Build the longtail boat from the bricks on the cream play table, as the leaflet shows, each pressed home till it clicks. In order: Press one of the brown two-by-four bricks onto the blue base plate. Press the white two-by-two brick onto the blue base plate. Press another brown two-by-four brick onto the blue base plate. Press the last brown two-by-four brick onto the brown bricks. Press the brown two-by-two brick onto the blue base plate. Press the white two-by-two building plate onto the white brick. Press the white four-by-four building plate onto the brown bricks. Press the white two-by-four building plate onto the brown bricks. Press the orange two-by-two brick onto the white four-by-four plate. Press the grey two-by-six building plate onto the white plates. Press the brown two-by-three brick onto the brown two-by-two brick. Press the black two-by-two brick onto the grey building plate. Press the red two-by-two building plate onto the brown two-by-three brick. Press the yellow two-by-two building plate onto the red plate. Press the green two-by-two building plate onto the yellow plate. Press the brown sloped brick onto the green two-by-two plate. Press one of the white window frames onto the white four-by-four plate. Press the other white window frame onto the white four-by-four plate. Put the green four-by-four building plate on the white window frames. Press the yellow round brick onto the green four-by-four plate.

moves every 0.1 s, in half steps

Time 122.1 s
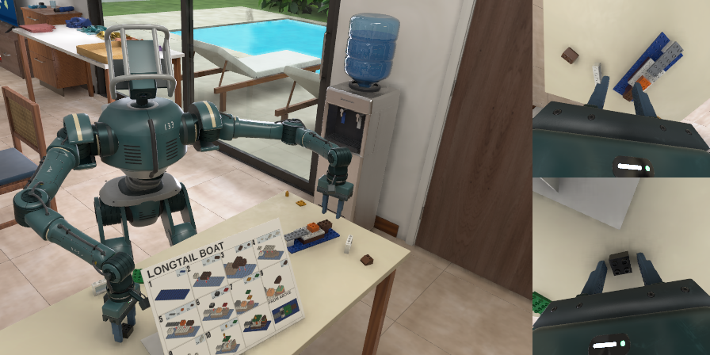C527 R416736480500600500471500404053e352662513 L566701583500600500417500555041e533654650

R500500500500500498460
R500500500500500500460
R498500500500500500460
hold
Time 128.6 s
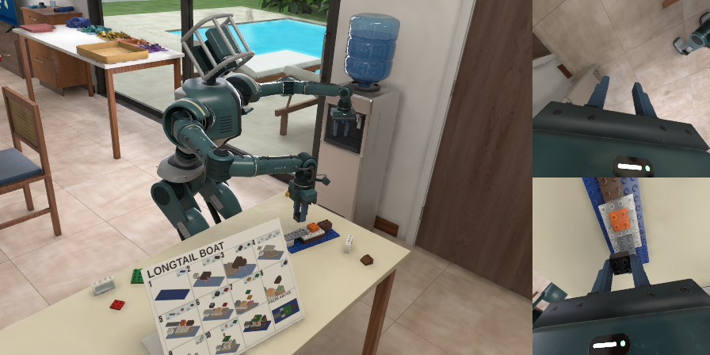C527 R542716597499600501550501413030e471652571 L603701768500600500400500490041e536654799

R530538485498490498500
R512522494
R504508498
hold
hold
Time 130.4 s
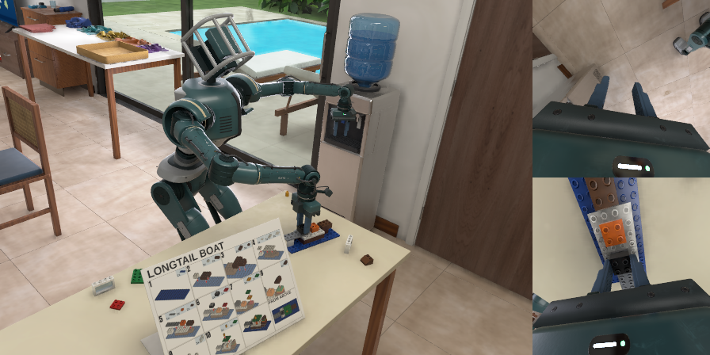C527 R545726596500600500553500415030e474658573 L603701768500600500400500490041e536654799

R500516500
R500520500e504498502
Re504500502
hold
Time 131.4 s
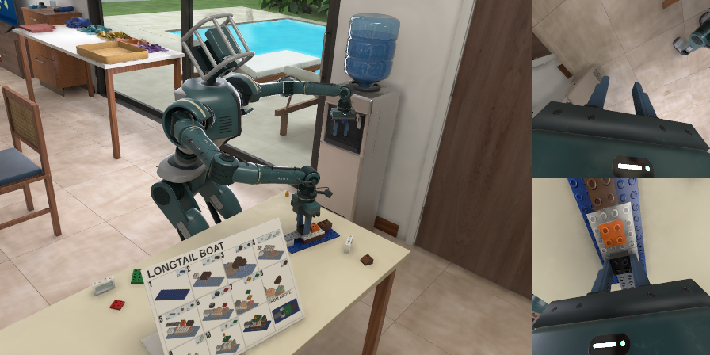C527 R545726596500600500553500415035e475657573 L603701768500600500400500490041e536654799

hold
hold
hold
hold
R500476500
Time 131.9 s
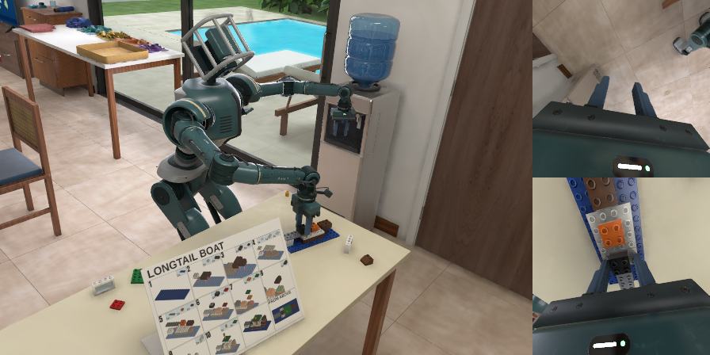C527 R545726596500600500553500415041e475657573 L603701768500600500400500490041e536654799

R498454498500500500513
R484450491500502500500
R465466479500506502500
R441482462500510502500
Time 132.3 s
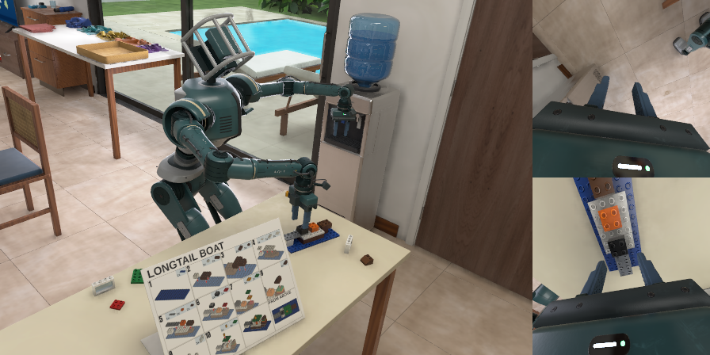C527 R540717593500600500551500414054e470654571 L603701768500600500400500490041e536654799

R420500449500512500500
R410508443500514500500e407494465
R410508441500514500500e403490471
R410508441500514500500
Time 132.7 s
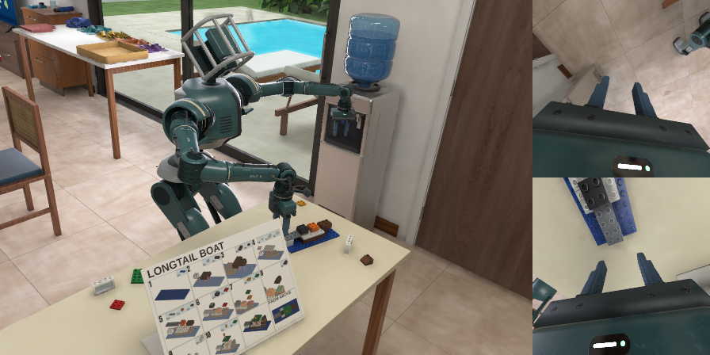C527 R521718581500600499542499409054e451652564 L603701768500600500400500490041e536654799

R406510441500514502500
R410508443500514502500
R410508443500516500500
R410508441500514500500
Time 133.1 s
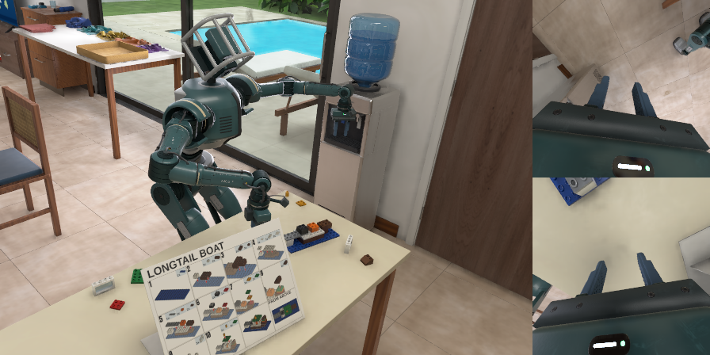C527 R501720568500600499531499405054e430652562 L603701768500600500400500490041e536654799

R408508441500514500500
R408508443500514502500
R408508441500514502500
R408508441500514500500
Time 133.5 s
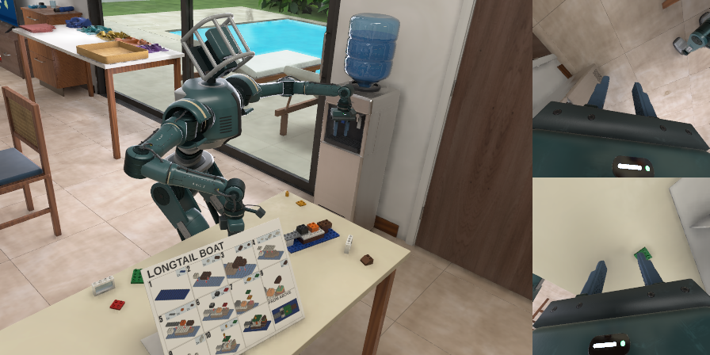C527 R481722556500600499521499402054e411650565 L603701768500600500400500490041e536654799

R408508441500516500500
R408506443500516500500
R408508443500514500500
R408508441500514500500
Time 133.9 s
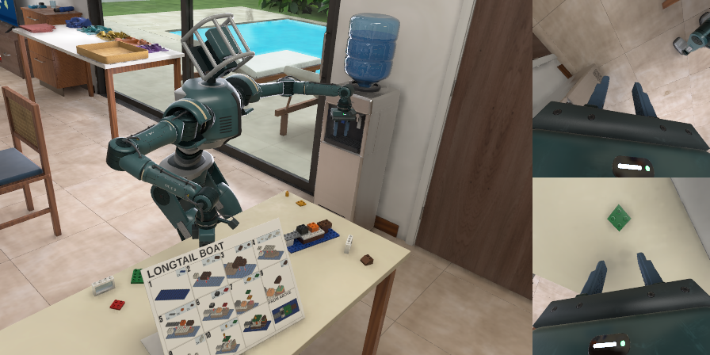C527 R462723543501600500510500401054e397647571 L603701768500600500400500490041e536654799

R408508441500514502500e457496525
R408508441500514502500e461500523
R410506443500514500500
R408506441500516500500
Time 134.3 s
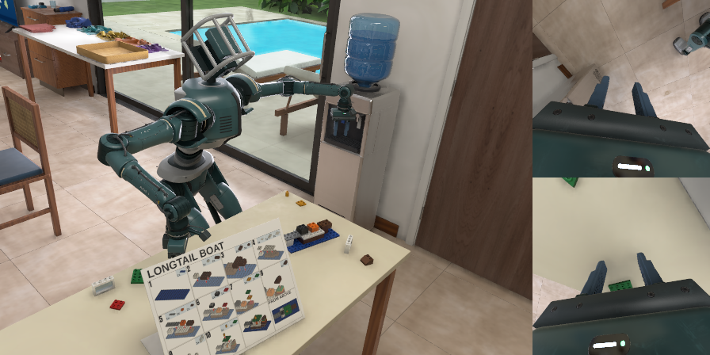C527 R442725531500600500500500400054e389646577 L603701768500600500400500490041e536654799

R406510443500514500500
R408508443498514500500
R408506441498514500500
R410506441500514500500
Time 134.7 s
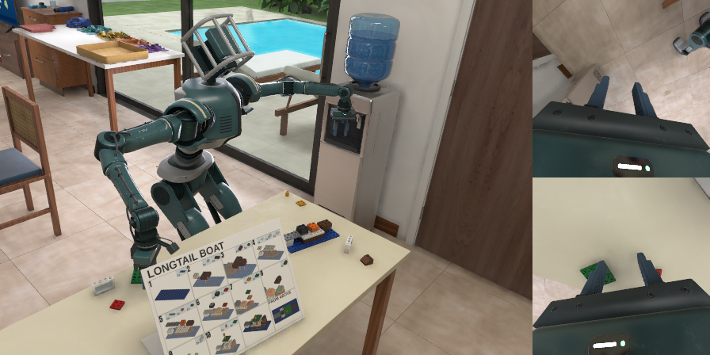C527 R422726518501600500489500401054e386645579 L603701768500600500400500490041e536654799

R410508443500514502500
R414508445498514502500
R422508450498514500500
R447514466
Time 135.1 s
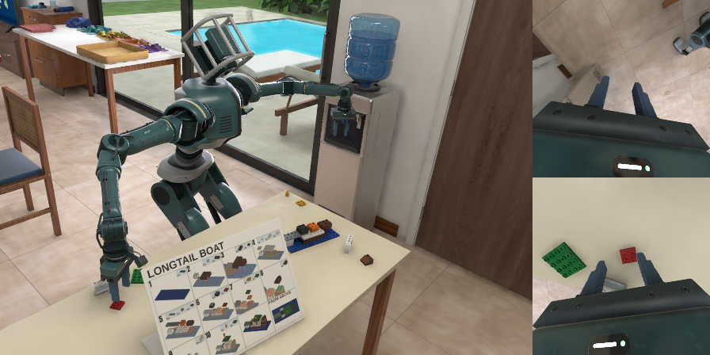C527 R405728507501600500479500402054e389647576 L603701768500600500400500490041e536654799

R469522479500504500500
R488516490500502502500
hold
hold
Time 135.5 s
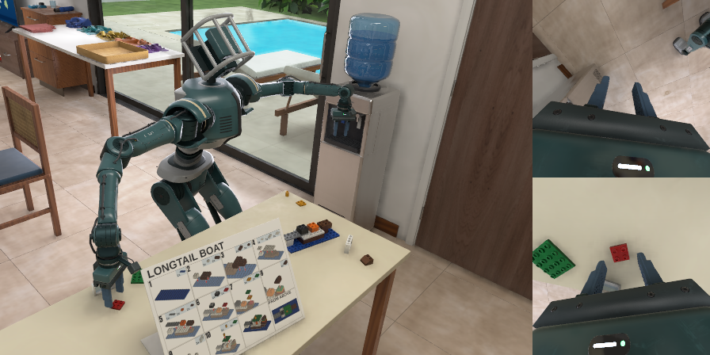C527 R402731506500600500478500402054e392648574 L603701768500600500400500490041e536654799

hold
hold
R504512500
R510524500
R510530498
